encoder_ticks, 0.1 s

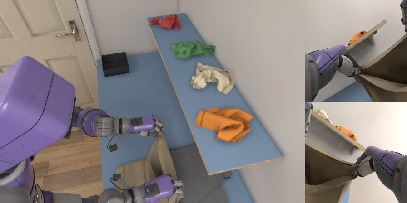R joints 40 24 -40 137 -20 -76 43, 489 -65 1013, 62 5 -79, 78 6 62, 0, tips 15 37 125, 22 50 126, 5 52 127, -12 47 122. L joints 32 35 -26 141 -9 -68 44, 488 143 1013, 61 -4 -79, -79 5 -61, 0, tips 16 -36 124, 21 -48 125, 5 -48 126, -13 -47 121. Torso joints 452. Base. Camera 384 -259 1700, 13 64 -76, 97 -23 -3
2501,2319,1591,3606,1815,1185,2543,0,15,37,125,22,50,126,5,52,127,-12,47,122,2413,2450,1751,3649,1943,1275,2548,0,16,-36,124,21,-48,125,5,-48,126,-13,-47,121,452,0,0,2048

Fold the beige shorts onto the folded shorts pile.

2499,2321,1596,3566,1814,1227,2556,0,21,80,101,18,25,113,5,36,118,-12,47,122,2415,2441,1747,3607,1933,1313,2552,0,20,-75,102,18,-25,112,5,-35,118,-13,-47,121,452,0,0,2048
